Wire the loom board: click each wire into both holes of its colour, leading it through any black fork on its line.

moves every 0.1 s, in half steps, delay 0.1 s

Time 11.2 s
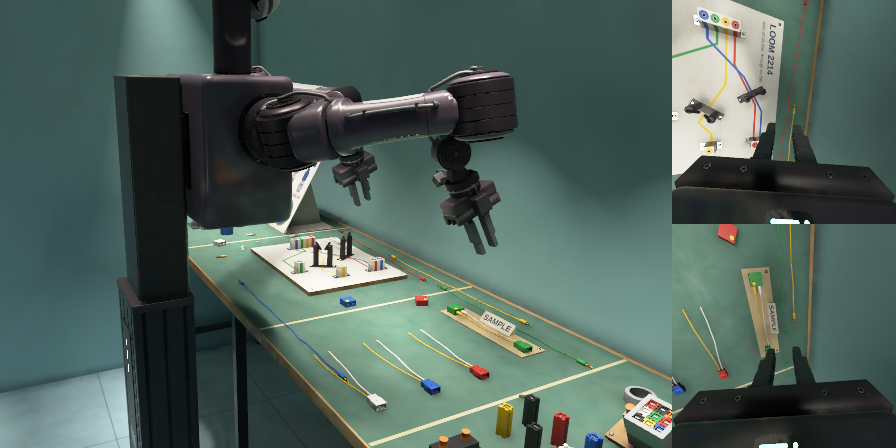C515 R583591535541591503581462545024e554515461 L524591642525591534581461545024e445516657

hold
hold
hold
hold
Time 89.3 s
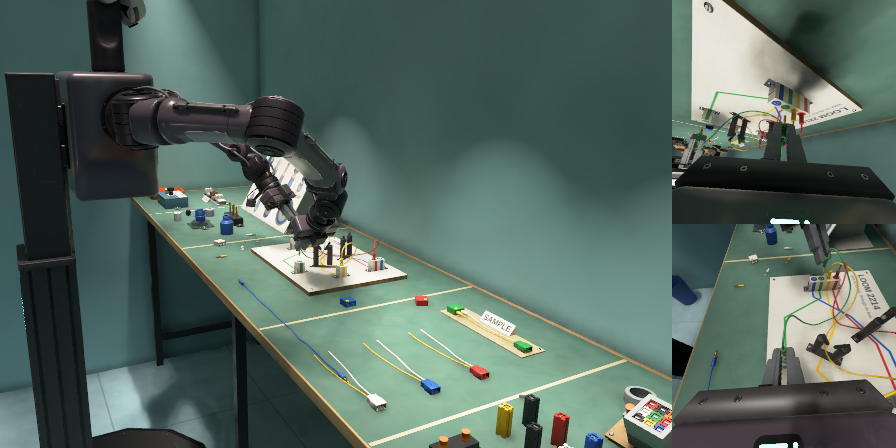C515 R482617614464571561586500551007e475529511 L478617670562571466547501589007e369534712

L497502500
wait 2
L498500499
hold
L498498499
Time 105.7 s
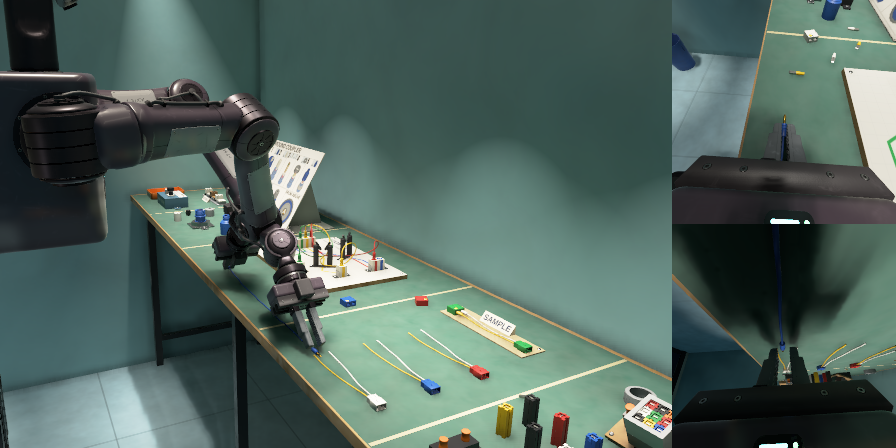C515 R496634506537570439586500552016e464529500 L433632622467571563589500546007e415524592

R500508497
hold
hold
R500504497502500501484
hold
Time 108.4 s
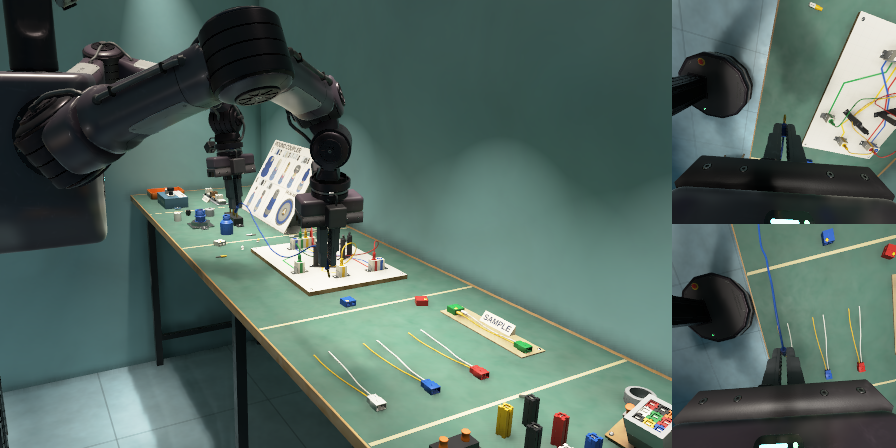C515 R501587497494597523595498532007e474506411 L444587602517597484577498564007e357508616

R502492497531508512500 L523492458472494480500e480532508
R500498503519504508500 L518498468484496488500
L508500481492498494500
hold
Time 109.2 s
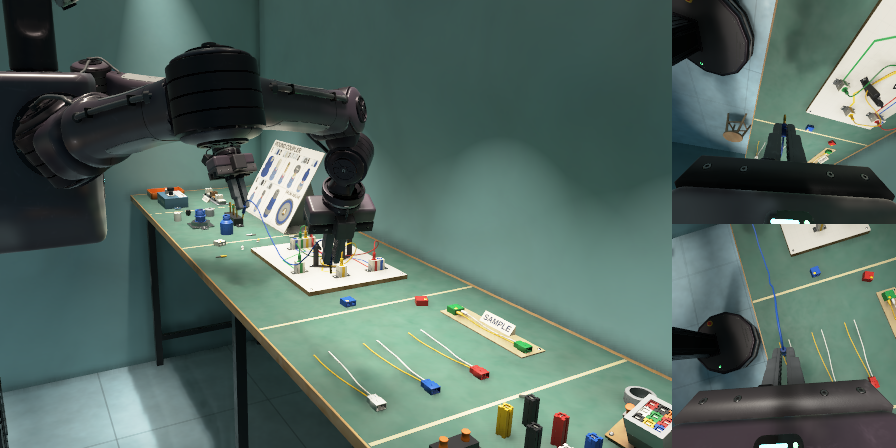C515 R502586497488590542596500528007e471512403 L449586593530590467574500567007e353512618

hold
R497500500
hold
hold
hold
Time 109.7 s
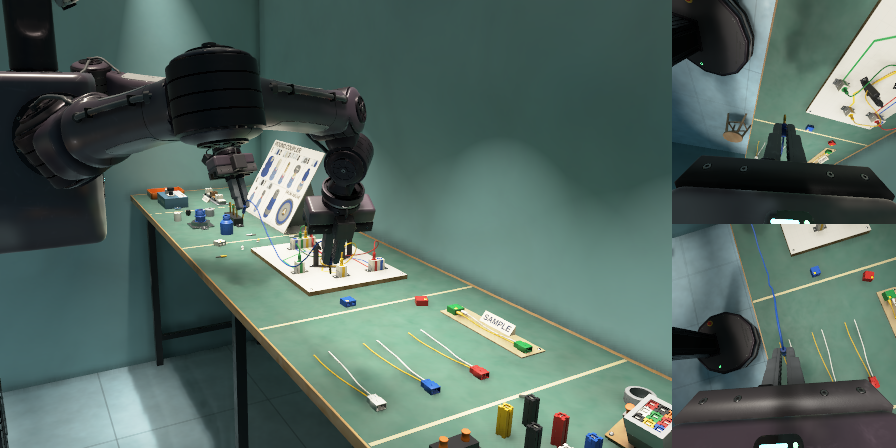C515 R502586497488590542596500528007e471512403 L449586593530590467574500567007e353512618

B501502500
B505509500
R497498500 B511518500
B516528500
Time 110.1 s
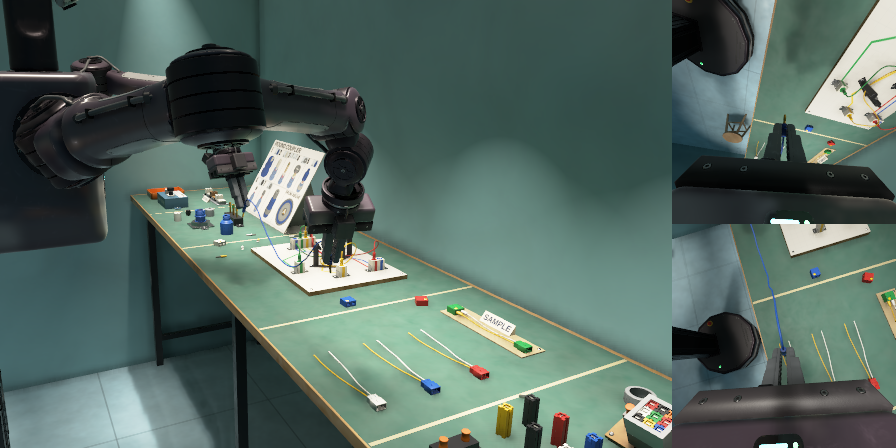C515 R502586500488590543596500528007e471512408 L449585596530590468574499567007e353512622

B521536500
B525544500
B528549500
B530553500
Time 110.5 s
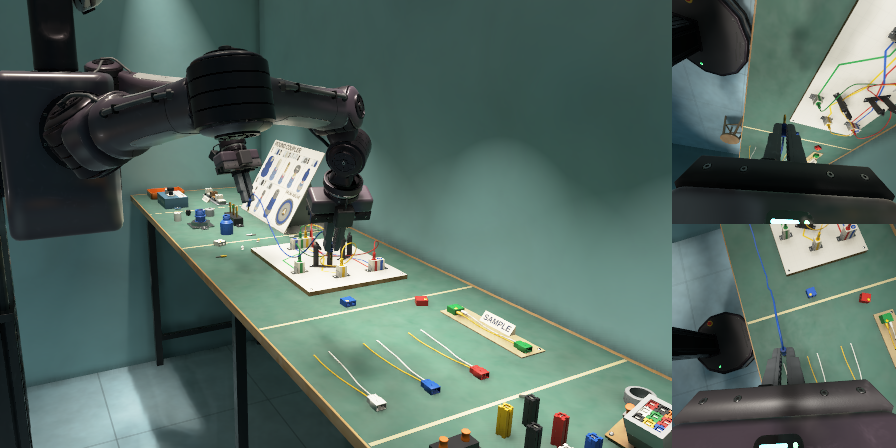C515 R502586519488590542596500528007e472512423 L449586615530590467574500567007e353512637

B532555500
B533557501
B532556501
B531553500
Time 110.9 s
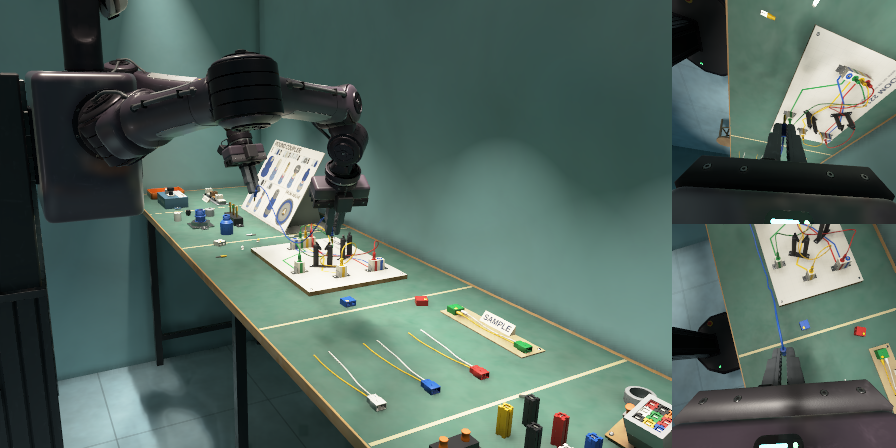C515 R503586552488590542596500528007e472512458 L450586648530590467574500567007e354512672

B529549500
B525544500
B521537500
B517529500
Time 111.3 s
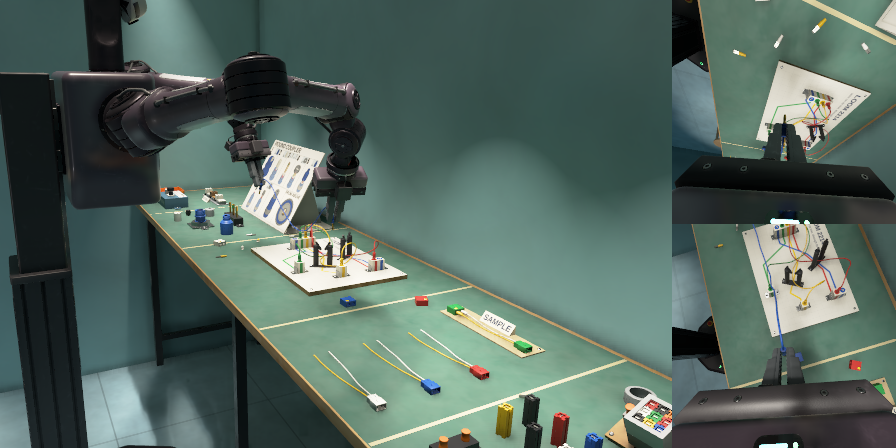C515 R503586573488590542596500528007e472512476 L450586669530590467574500567007e354512691

B512521500
B506512500
hold
hold
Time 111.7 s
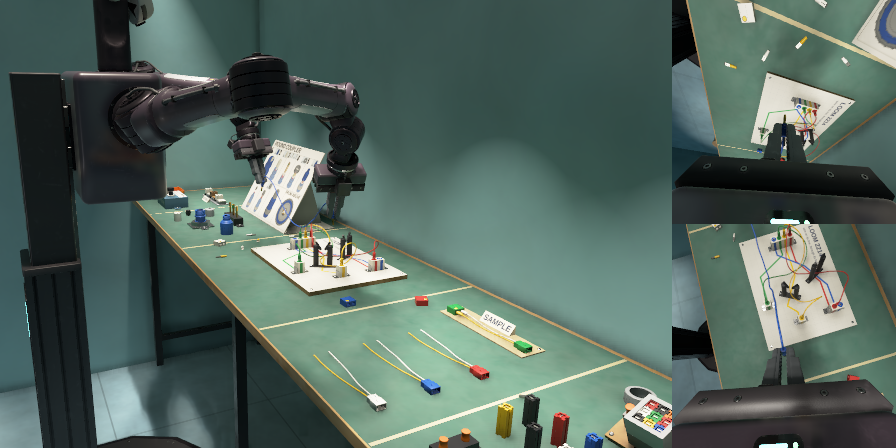C515 R503586582488590542596500528007e472512487 L450586678530590467574500567007e354512702

hold
hold
hold
hold
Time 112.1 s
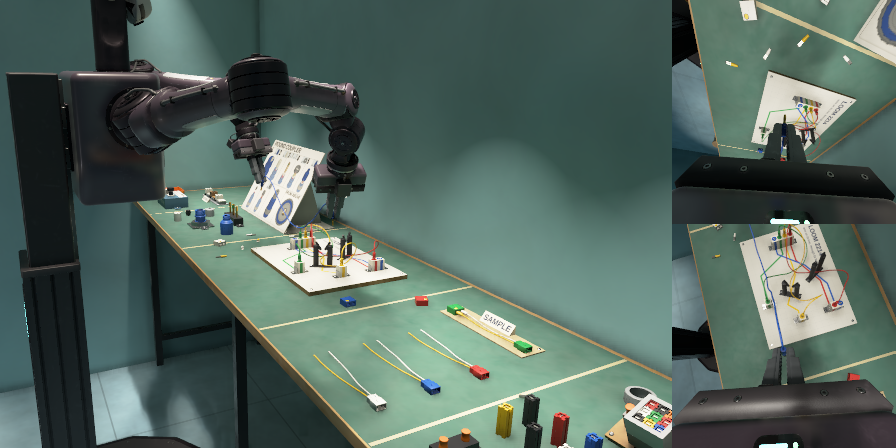C515 R503586581488590542596500528007e472512488 L450586677530590467574500567007e354512702

hold
hold
hold
hold
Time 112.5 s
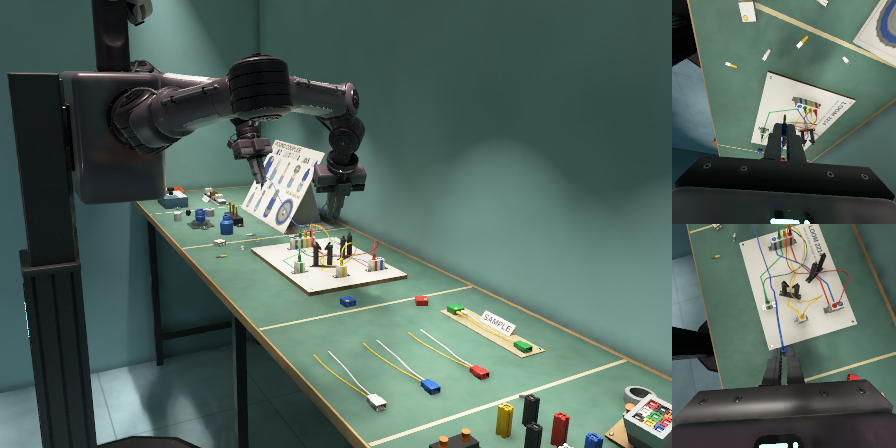C515 R503586581488590542596500528007e472512488 L450586677530590467574500567007e354512702

hold
hold
hold
hold
hold
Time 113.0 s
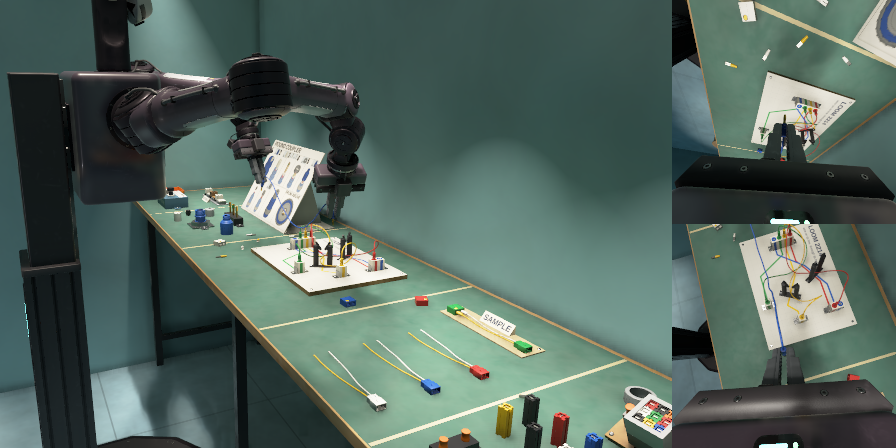C515 R503586581488590542596500528007e472512488 L450586677530590467574500567007e354512702

hold
R513498507500498500500 L506500502500498500500
R532500518500496500500 L517500507500496500500
R561500534500490500500 L534500515500492500500
R587500548500488500500 L546500521500486500500
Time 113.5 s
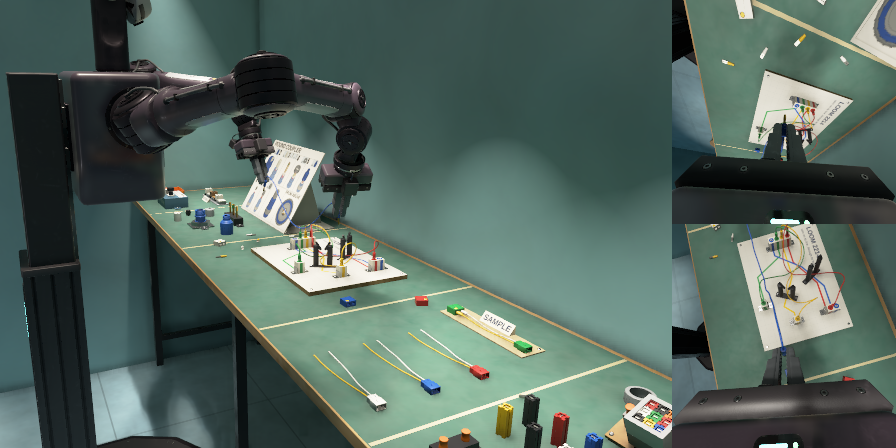C515 R508586584486590542595500530007e474511491 L453586679530590468573500569007e356512702

R598502556500486500500e542478619 L553502526500484500500
R600502557501486498500 L553502526501486498500
R591504551500488497500 L550506523501488498500
R577512543500490497500 L544512522501490498500
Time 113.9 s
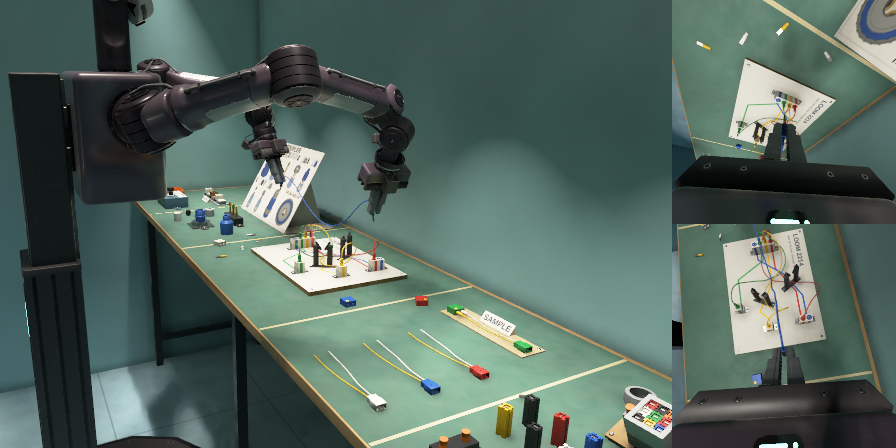C515 R530587596481590540591501541007e483507515 L465587684534590471565500576007e365511701

R557524534 L536524521500494500500
R541536525501498498500 L532536521500496500500e547506492
R534544522 L529542518
R530546519 L528544520
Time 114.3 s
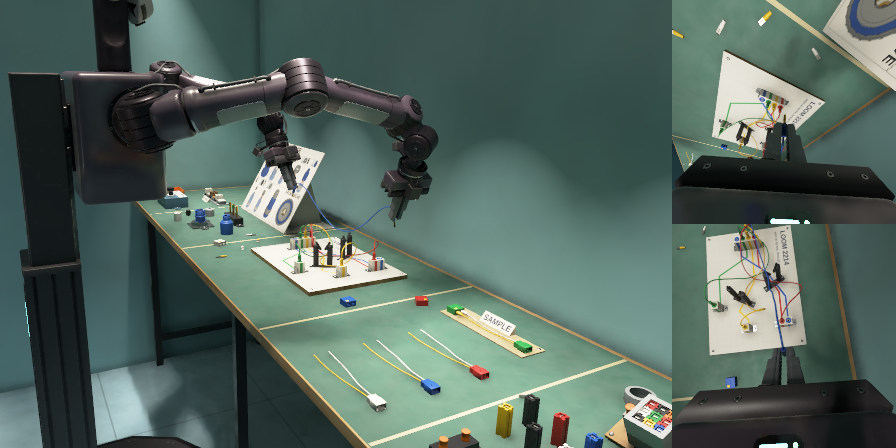C515 R543595605480590539589501545007e486515541 L474595690535590473561500579007e376512700

R523548516 L523548519
R515548513 L518548513
R503546507503502500500 L507546500500498497500
R490542503504502501500 L497542488499494494500
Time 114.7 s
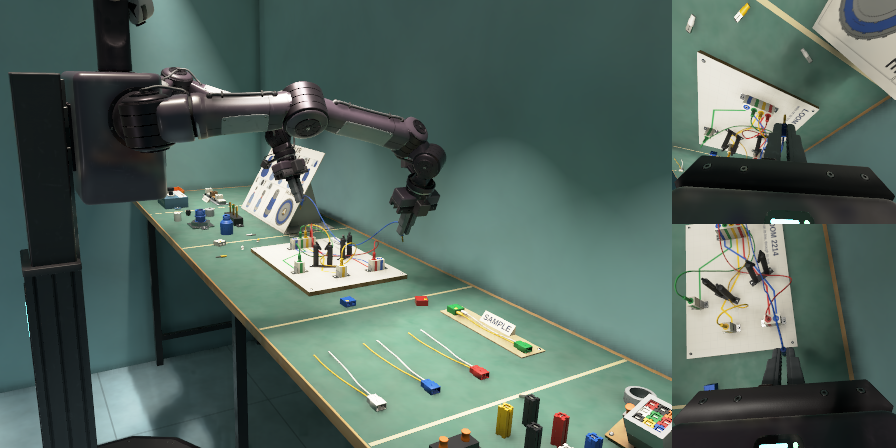C515 R548605608480590539590501545007e485523549 L479604693535590473561500579007e381516699

R477530511511504505500 L489530465495486489500
R467518525519504508500 L487516443491478481500
R461506536522506511500 L487504432489472477500e441526517
R460500542523506512500 L485498428489468475500
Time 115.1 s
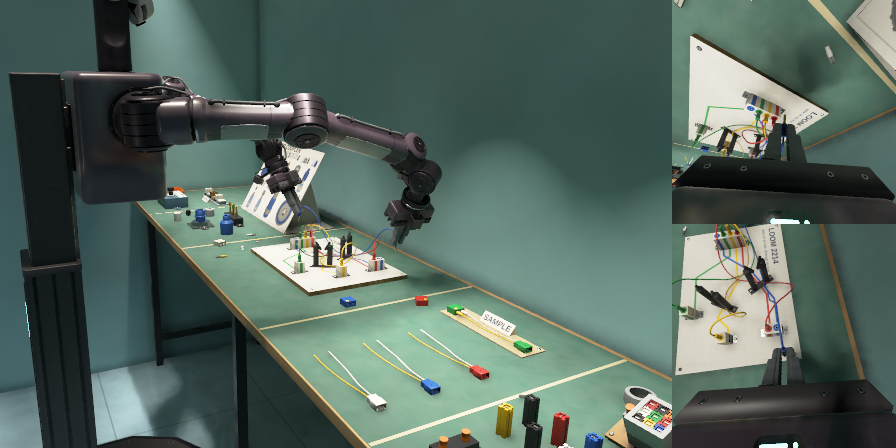C515 R542611614476583550591501541007e487530545 L477611682550583475548498588007e371524703

R462500542523506512500 L487500429488470476500
R467506535522506511500 L488506437488474479500
R478516524517504507500 L493514458492480484500
R486526512509502504500 L495526476495488489500
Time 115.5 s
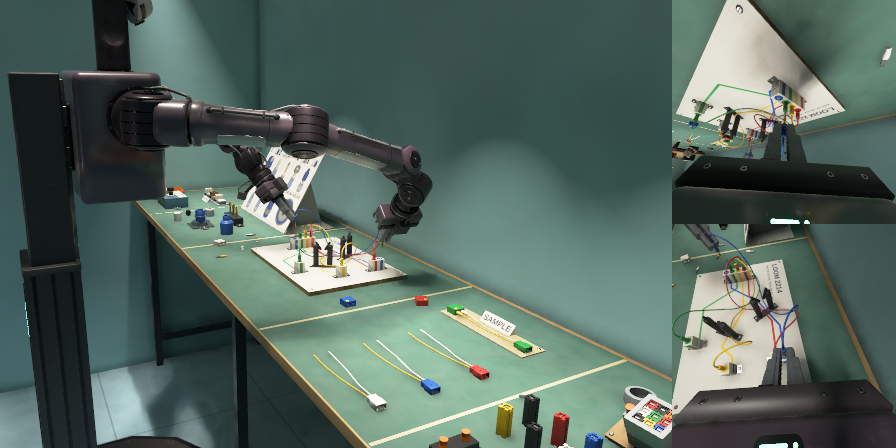C515 R536613622473572563592501538007e487535540 L474612670566572480529500596007e362530704

R491526506504500501500 L497528488
R496520502 L496522495
R497512498 L498512499
hold
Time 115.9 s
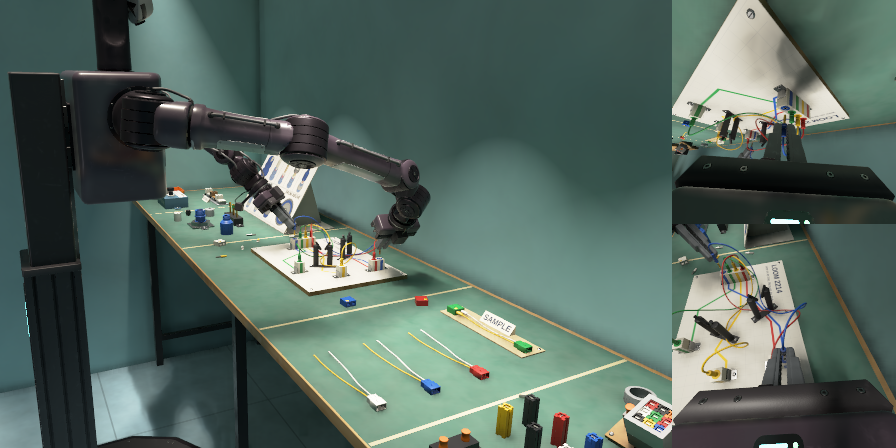C515 R535618623472571565592501538007e487539541 L474617668568571481527500596007e363533704

R498498496 L498500499
hold
hold
hold
hold
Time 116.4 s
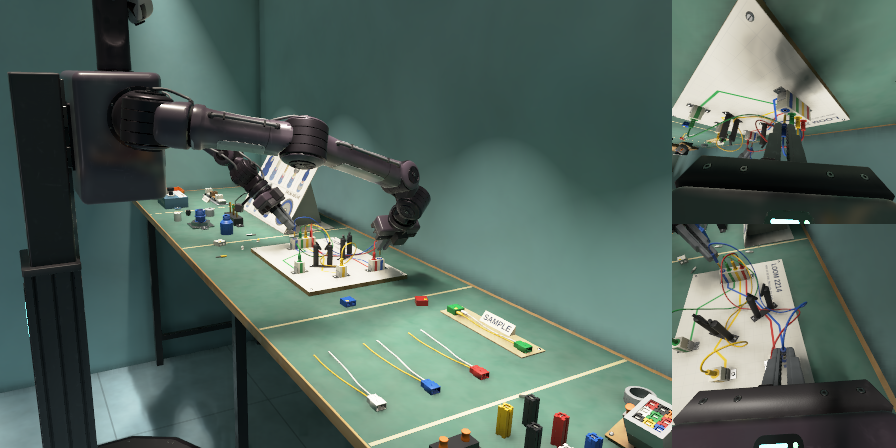C515 R535618623472571565592501538007e487539541 L474618668568571481527500596007e363533704

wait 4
R495502496502500501500 L501500498
R494504495 L502504497
R495506496 L500506497
R496508495 L498508499
R495510496 L498510499
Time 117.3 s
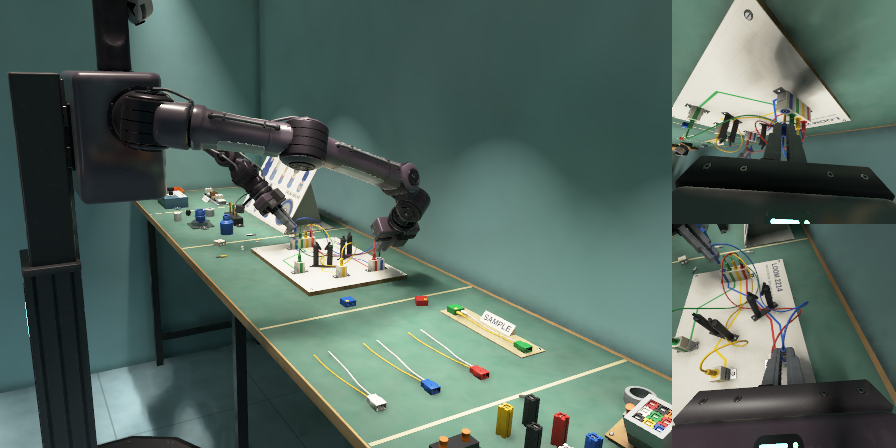C515 R535619623472570565592501538007e487540541 L475619668568571481527500596007e364534704

R497508498 L497508498
L497504498
hold
hold
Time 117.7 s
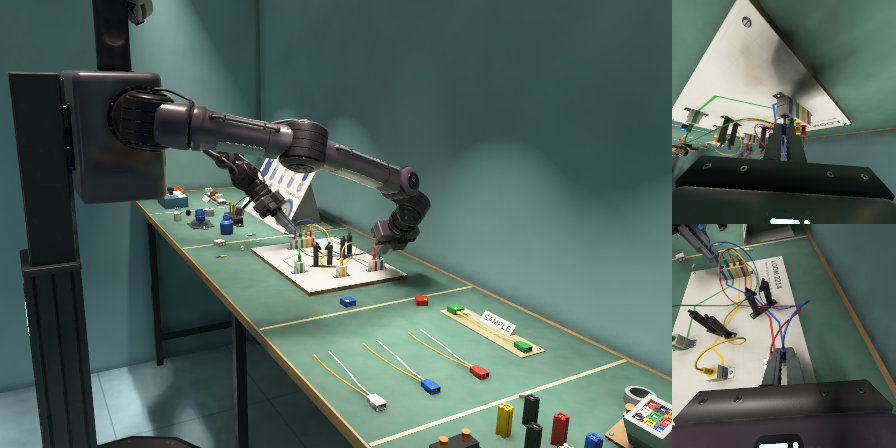C515 R535621623472570565592501538007e486541542 L474620668568571481527500596007e364534704

R494508498 L498508499
R494516498497500500500 L498516499e518500498
R495514496491500499500 L498514499e518498498
R495508496484500496500 Le511504498
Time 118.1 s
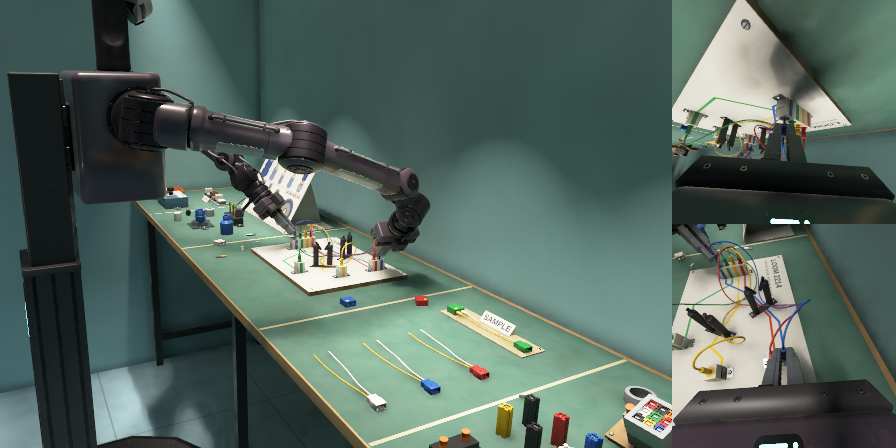C515 R535622623472571565592501538007e486542543 L474622668569570481527500596007e365534704

R496504495479500492500 L498504499500500503500
R496506495480500493500 L498506499
R496514495488500496500 L498514499
R495522496 L498524499
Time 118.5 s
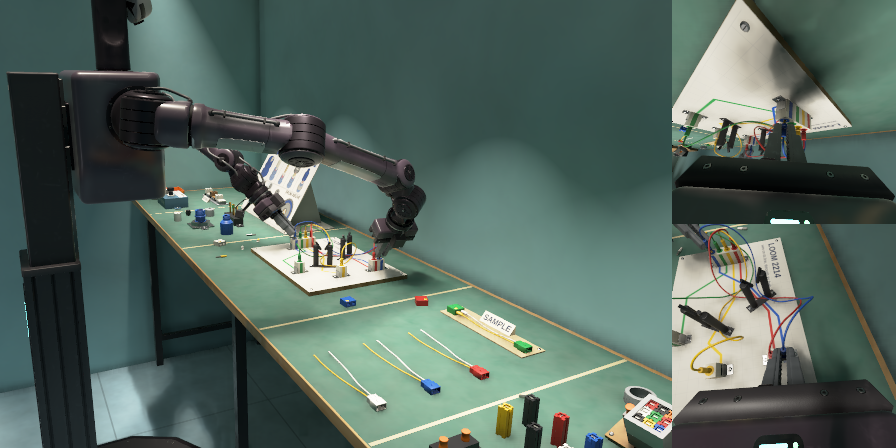C515 R535622623476580556593501538007e486538547 L474622668568570481527500596007e365534703

R495532496 L498530499
R495536496 L498536499
R495530496 L498530499
hold
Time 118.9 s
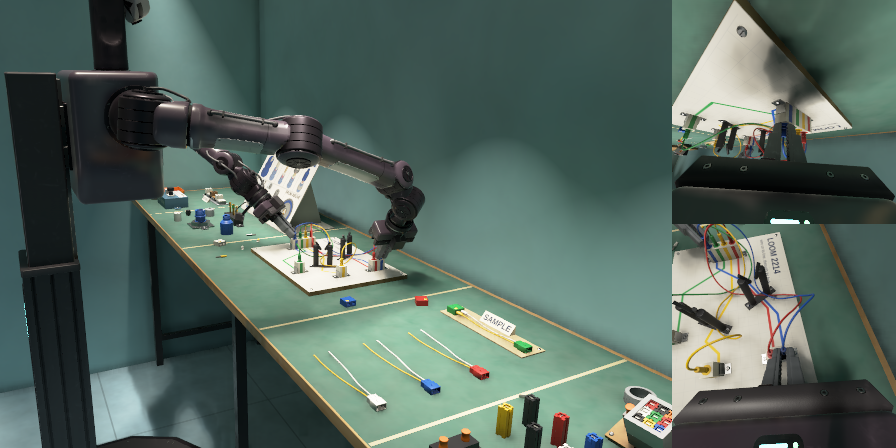C515 R535624623477579556593500538007e485541549 L475624668570569481527499596007e366536703

hold
hold
hold
hold
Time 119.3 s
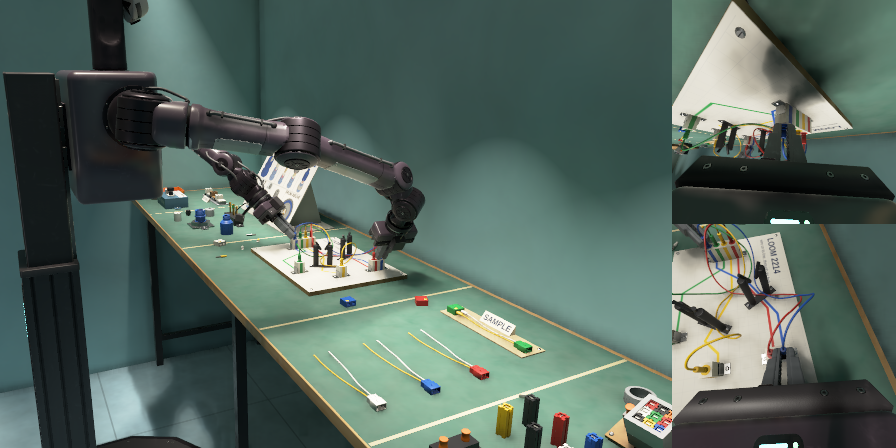C515 R535624623476579556593501538007e485541549 L475624668570569481527500596007e366536703

R495518496 L497518498
R495512496 L497510498
R495504496 L497502498
R495496496 L497496498
L498494499
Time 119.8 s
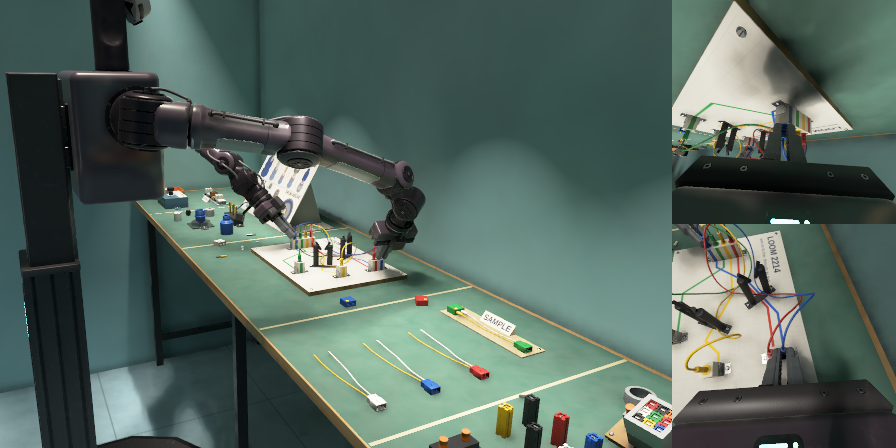C515 R535624623476580555592502538007e486539548 L475624668568570481527500596007e366535703

hold
hold
hold
R495494496
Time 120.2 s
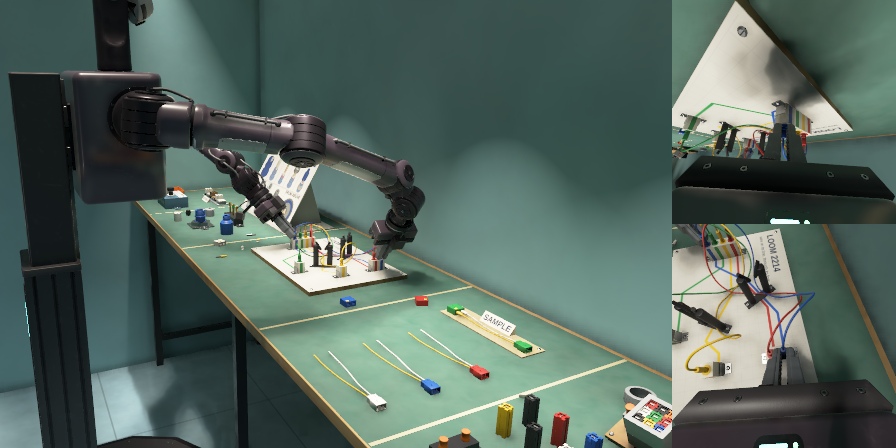C515 R535624623476580554593502538007e486539547 L475624668567571481527500596007e366535703

R494492495
hold
R494492495500500500500
hold
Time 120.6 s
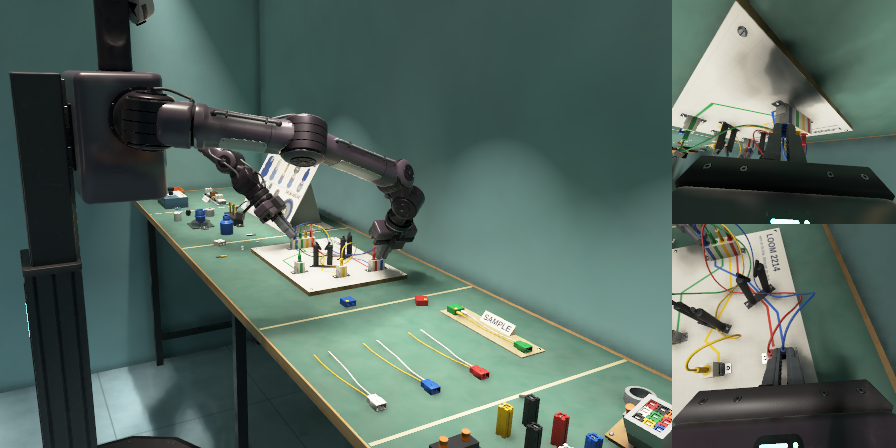C515 R535624623477581554593502538007e486538546 L475624668567571481527500596007e366535703

hold
R495494496 L498496499
R498496499502500501510 L498498499500500497510
R498496499502500501507 L498498499500500497507
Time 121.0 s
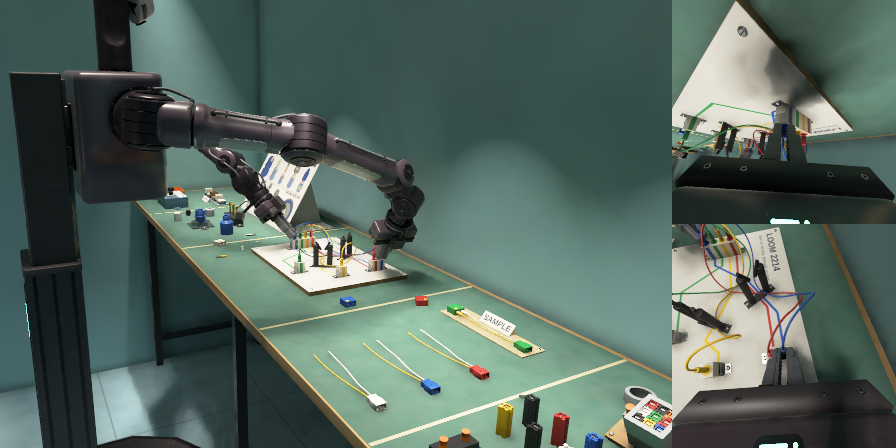C515 R535624623476581554593502538007e486539547 L475624668568571481527500596007e366535703

hold
hold
hold
hold
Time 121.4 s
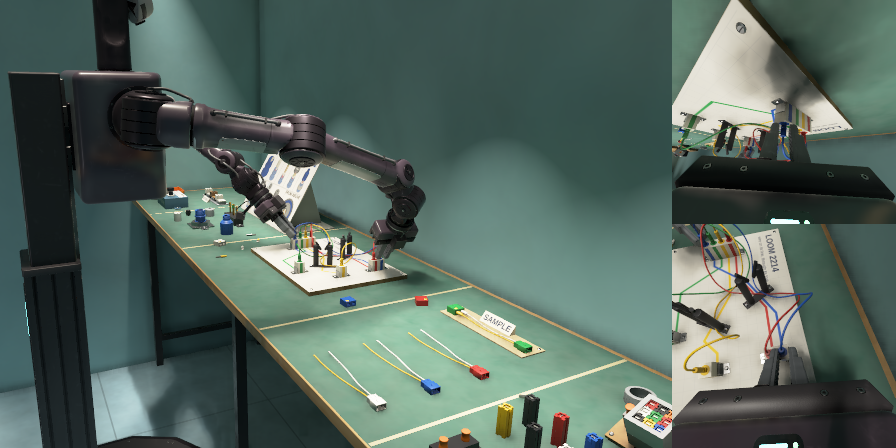C515 R536624623476581554593502538014e486539548 L475624668568570481527500596014e366535703

R494498495 L494500498
R497498488 L488500499
R500496483 L483498503
R500490480 L483492503
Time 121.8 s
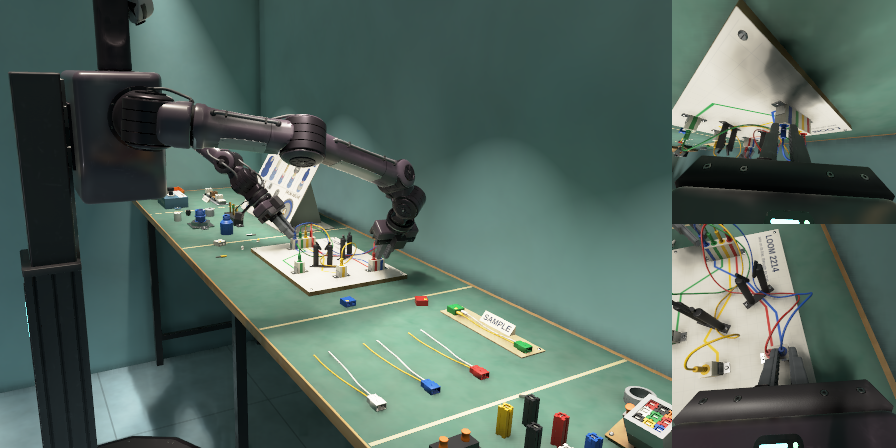C515 R536624622476580555593502538014e486539547 L473624669568571481527500596014e364535704

R500482480 L484482501502500501500
R502464477 L479464502
R508446471498500499500 L472446505502500501500
R511428468498500496500 L464428509503502502500e454470502
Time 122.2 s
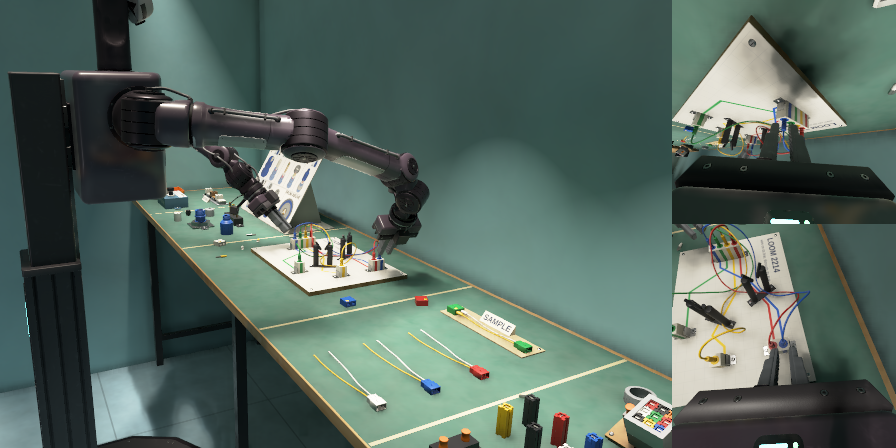C515 R538616617477581554593501537014e487533542 L468617670568571481527499596014e357532704

R511418461495500494510e504476491 L461414509506504505510e451466497
R513416455491500491500e501446474 L457412511513508507500e455472494
R512422452488500489500 L455418512517512510500
R515434449486502482500 L455434512524514515500
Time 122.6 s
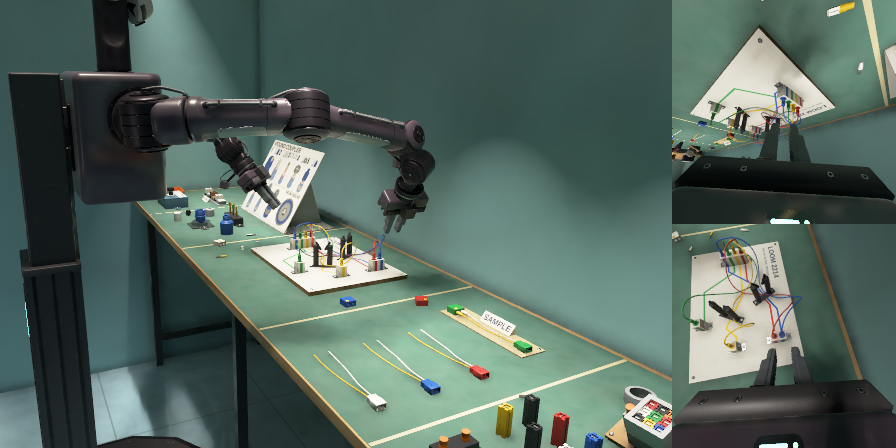C515 R542599608483585549593497537024e488521533 L459598673563576484533492594014e345526703

R517448456485502479500 L457450511527516517500
R514466463484500484500 L469466509522514514500
R509478477490500490500 L480480508515510511500
R503488490495500494500 L489490505
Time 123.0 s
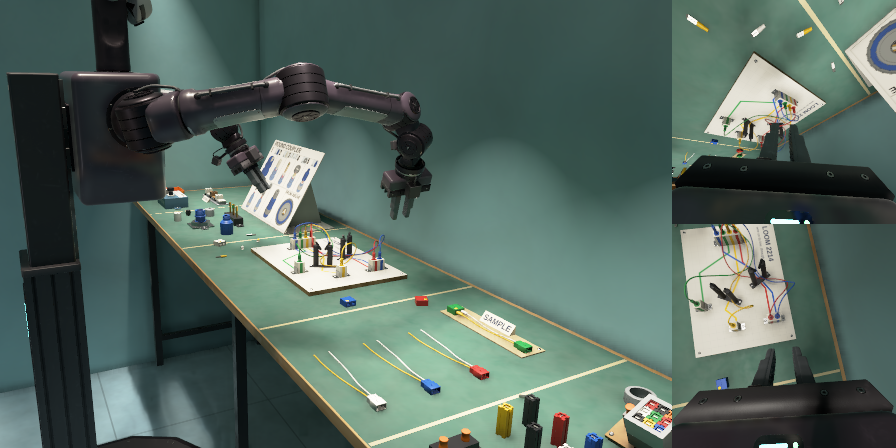C515 R545590601494591541592489537024e486513528 L452590675554583491543481588014e343523702

hold
hold
hold
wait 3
R498500499
